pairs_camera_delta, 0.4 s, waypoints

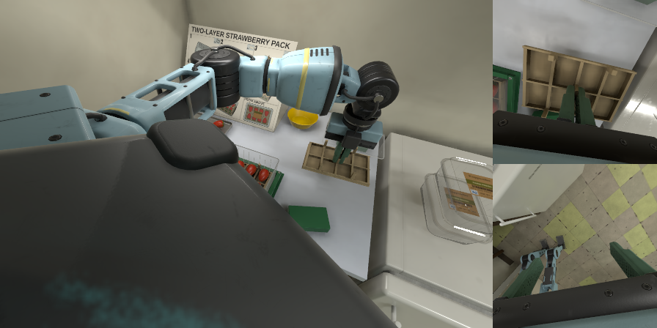R 426 382 102, 0 65 76, 60 61 -52, 110. L 249 -17 566, 1 64 77, 93 27 -24, 4. Base. Head 53 50. Camera 525, 0 -65 -76

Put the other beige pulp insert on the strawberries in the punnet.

R: position x=-1 y=+0 z=+0 | L: position x=-78 y=-20 z=-24 rotation rx=-0.2 ry=-0.2 rz=+0.1 grip=+1 | base forward=+0 left=+0 turn_left=+0.0
